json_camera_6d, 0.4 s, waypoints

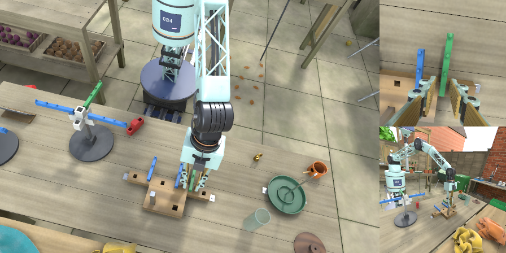R 8 204 861, -15 68 71, 97 24 -2, 31. Base. Camera 1679, 12 -54 -83
{"arm": {"position": [0.008, 0.204, 0.861], "rotation": [0.185, -0.691, 0.699, 0.971, 0.240, -0.019], "gripper": 0.031}, "base": [0.000, 0.000, 0.000]}

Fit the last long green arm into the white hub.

{"arm": {"position": [0.008, 0.204, 0.861], "rotation": [0.184, -0.689, 0.701, 0.971, 0.240, -0.019], "gripper": 0.021}, "base": [0.000, 0.000, 0.000]}
